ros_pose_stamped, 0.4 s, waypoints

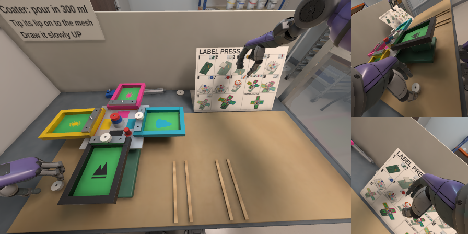R 618 -304 229, 0 0 -100, 97 25 0, 39, tips 15 20 124, 24 73 125, 6 74 125, -10 40 66. L 270 382 62, 0 -1 -100, -65 76 -1, 43, tips 15 -18 124, 24 -76 125, 6 -76 125, -10 -40 66. Base. Head -3 50. Camera 177 -3 464, 65 -3 -76, -4 -100 0
right_pose: {position: {x: 0.6175, y: -0.3039, z: 0.2289}, orientation: {x: -0.611, y: -0.792, z: -0.001, w: 0.001}}
right_gripper: {position: 0.0389}
right_thumb: {thumb_x: 0.0149, thumb_y: 0.0198, thumb_z: 0.1241}
right_index: {index_x: 0.0236, index_y: 0.0734, index_z: 0.1249}
right_middle: {middle_x: 0.0059, middle_y: 0.0741, middle_z: 0.1253}
right_ring: {ring_x: -0.0097, ring_y: 0.0403, ring_z: 0.0658}
left_pose: {position: {x: 0.2702, y: 0.3818, z: 0.0624}, orientation: {x: -0.347, y: 0.938, z: -0.003, w: 0.000}}
left_gripper: {position: 0.0432}
left_thumb: {thumb_x: 0.0153, thumb_y: -0.0179, thumb_z: 0.1244}
left_index: {index_x: 0.0236, index_y: -0.0759, index_z: 0.1254}
left_middle: {middle_x: 0.0059, middle_y: -0.0763, middle_z: 0.1250}
left_ring: {ring_x: -0.0102, ring_y: -0.0404, ring_z: 0.0656}
base: {forward: 0.0000, left: 0.0000, turn_left: 0.000}
head: {pan: -0.044, tilt: 0.868}

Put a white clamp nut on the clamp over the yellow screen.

right_pose: {position: {x: 0.6177, y: -0.3039, z: 0.2287}, orientation: {x: -0.611, y: -0.792, z: 0.000, w: 0.001}}
right_gripper: {position: 0.0393}
right_thumb: {thumb_x: 0.0151, thumb_y: 0.0193, thumb_z: 0.1241}
right_index: {index_x: 0.0236, index_y: 0.0735, index_z: 0.1249}
right_middle: {middle_x: 0.0059, middle_y: 0.0742, middle_z: 0.1253}
right_ring: {ring_x: -0.0097, ring_y: 0.0403, ring_z: 0.0659}
left_pose: {position: {x: 0.2699, y: 0.3816, z: 0.0397}, orientation: {x: -0.356, y: 0.934, z: 0.003, w: -0.002}}
left_gripper: {position: 0.0434}
left_thumb: {thumb_x: 0.0150, thumb_y: -0.0182, thumb_z: 0.1245}
left_middle: {middle_x: 0.0058, middle_y: -0.0763, middle_z: 0.1250}
left_ring: {ring_x: -0.0102, ring_y: -0.0407, ring_z: 0.0653}
base: {forward: 0.0000, left: -0.0001, turn_left: 0.000}
